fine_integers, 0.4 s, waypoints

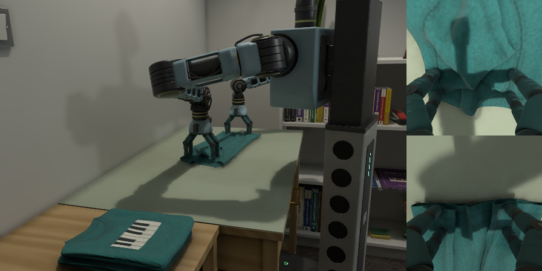R 458 -295 19, 0 0 -100, -97 -25 0, 87, tips 18 -53 132, 19 50 131, -19 50 132, -19 -51 132. L 402 87 25, -1 0 -100, -98 -17 1, 96, tips 19 56 131, 19 -56 131, -19 -56 131, -19 56 131. Base. Camera -332 1096 413, 56 -79 -25, -82 -58 -3
45822,-29501,1914,-24795,19253,64,8729,1842,-5318,13154,1857,5030,13147,-1857,5043,13185,-1857,-5074,13162,40199,8714,2537,24016,-20156,-66,9582,1856,5644,13128,1857,-5558,13147,-1857,-5594,13123,-1857,5593,13109,0,0,0

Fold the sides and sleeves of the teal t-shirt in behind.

45828,-29527,1783,-24786,19246,56,8791,1846,-5328,13152,1857,5035,13146,-1857,5080,13181,-1857,-5035,13155,40284,8672,1691,24026,-20153,-46,9610,1856,5631,13170,1857,-5597,13139,-1857,-5573,13112,-1857,5623,13140,4,1,0
